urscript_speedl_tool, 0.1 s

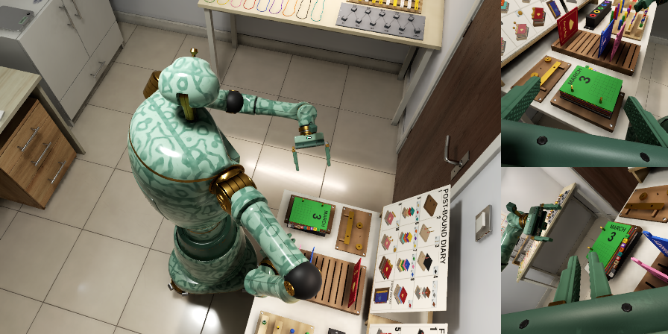R 115 1309 491, 52 29 80, 56 59 -58, 13. L 221 1321 795, 13 45 -89, -98 18 -5, 110. Base. Camera 1521, -1 86 51, 100 2 0

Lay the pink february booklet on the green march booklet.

speedl(in_tool([-0.038, 0.136, -0.151, 0.13, -0.60, -0.97]), a=5) # right
rq_move(226) # right
speedl(in_tool([0.000, 0.000, 0.000, 0.00, 0.00, 0.00]), a=5) # left
rq_move(0) # left
set_base([0.000, 0.000, 0.00])
